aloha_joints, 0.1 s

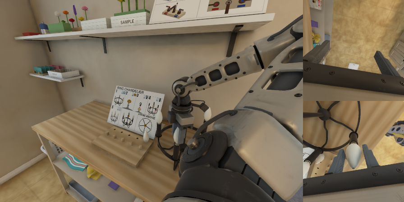R joints 38 140 -63 130 -66 59 131, 172 -475 1057, 0 0 -100, -67 74 0, 43. L joints 149 14 -119 76 -34 98 -130, 398 67 1327, 0 0 -100, 0 100 0, 110. Torso joints 479. Base. Head -62 24. Camera 83 -82 1386, 43 -81 -41, -88 -47 0
[2.603, 0.243, -2.079, 1.319, -0.587, 1.712, -2.263, 1.00, 0.669, 2.438, -1.094, 2.276, -1.154, 1.025, 2.294, 0.39, 0.479, 0.000, 0.000, 0.000, -1.083, 0.418]

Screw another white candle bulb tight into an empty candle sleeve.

[2.603, 0.244, -2.079, 1.320, -0.587, 1.711, -2.263, 1.00, 0.762, 2.402, -1.117, 2.275, -1.203, 1.099, 1.830, 0.39, 0.479, 0.000, 0.000, 0.000, -1.082, 0.418]
